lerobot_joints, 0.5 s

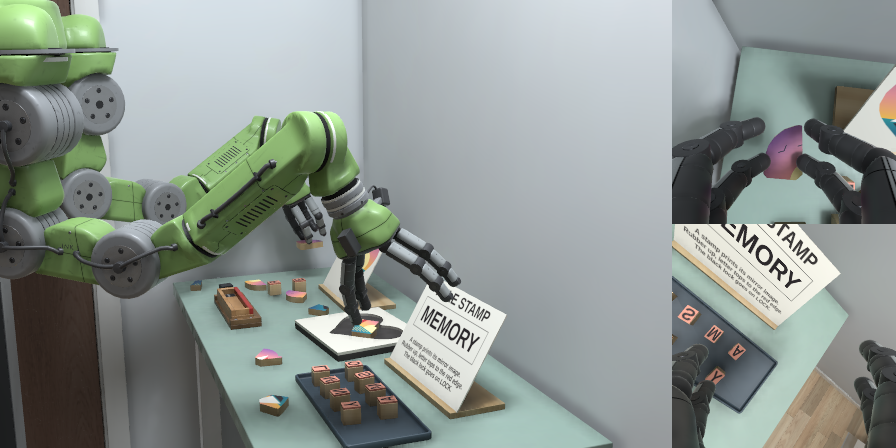R joints 17 -9 78 59 146 128 155, 587 -303 991, 48 5 -88, 74 -56 37, 126, tips 18 -74 147, 18 74 147, -18 74 147, -18 -74 147. L joints 38 -11 74 55 149 117 -147, 512 491 913, 39 13 -91, 31 -95 0, 33, tips 18 25 147, 18 -24 147, -18 -20 148, -18 20 148. Torso joints 651. Base. Camera 395 -1426 1337, 9 97 -21, 100 -9 -2
{"right_j1.pos": 17.2, "right_j2.pos": -8.7, "right_j3.pos": 78.5, "right_j4.pos": 59.4, "right_j5.pos": 145.6, "right_j6.pos": 128.1, "right_j7.pos": 155.2, "right_grip.pos": 100, "right_thumb_x.pos": 18.4, "right_thumb_y.pos": -73.8, "right_thumb_z.pos": 146.7, "right_index_x.pos": 18.4, "right_index_y.pos": 73.7, "right_index_z.pos": 146.7, "right_middle_x.pos": -18.4, "right_middle_y.pos": 73.7, "right_middle_z.pos": 146.7, "right_ring_x.pos": -18.4, "right_ring_y.pos": -73.6, "right_ring_z.pos": 146.7, "left_j1.pos": 38.0, "left_j2.pos": -10.6, "left_j3.pos": 74.0, "left_j4.pos": 55.1, "left_j5.pos": 148.7, "left_j6.pos": 117.1, "left_j7.pos": -147.1, "left_grip.pos": 26, "left_thumb_x.pos": 18.4, "left_thumb_y.pos": 24.6, "left_thumb_z.pos": 146.5, "left_index_x.pos": 18.4, "left_index_y.pos": -24.4, "left_index_z.pos": 146.7, "left_middle_x.pos": -18.4, "left_middle_y.pos": -19.9, "left_middle_z.pos": 148.1, "left_ring_x.pos": -18.4, "left_ring_y.pos": 19.8, "left_ring_z.pos": 148.0, "t1.pos": 651.2, "forward.pos": 0.0, "left.pos": 0.0, "turn_left.pos": 0.0}

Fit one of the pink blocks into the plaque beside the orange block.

{"right_j1.pos": 17.2, "right_j2.pos": -8.6, "right_j3.pos": 78.4, "right_j4.pos": 59.3, "right_j5.pos": 145.7, "right_j6.pos": 128.0, "right_j7.pos": 155.3, "right_grip.pos": 100, "right_thumb_x.pos": 18.4, "right_thumb_y.pos": -73.8, "right_thumb_z.pos": 146.7, "right_index_x.pos": 18.4, "right_index_y.pos": 73.6, "right_index_z.pos": 146.7, "right_middle_x.pos": -18.4, "right_middle_y.pos": 73.6, "right_middle_z.pos": 146.7, "right_ring_x.pos": -18.4, "right_ring_y.pos": -73.6, "right_ring_z.pos": 146.7, "left_j1.pos": 24.3, "left_j2.pos": -28.3, "left_j3.pos": 83.0, "left_j4.pos": 69.7, "left_j5.pos": 144.3, "left_j6.pos": 123.8, "left_j7.pos": -146.9, "left_grip.pos": 26, "left_thumb_x.pos": 18.4, "left_thumb_y.pos": 24.0, "left_thumb_z.pos": 146.4, "left_index_x.pos": 18.4, "left_index_y.pos": -23.8, "left_index_z.pos": 146.7, "left_middle_x.pos": -18.4, "left_middle_y.pos": -0.9, "left_middle_z.pos": 141.1, "left_ring_x.pos": -18.4, "left_ring_y.pos": 0.8, "left_ring_z.pos": 141.0, "t1.pos": 651.3, "forward.pos": 0.1, "left.pos": 0.0, "turn_left.pos": 0.0}
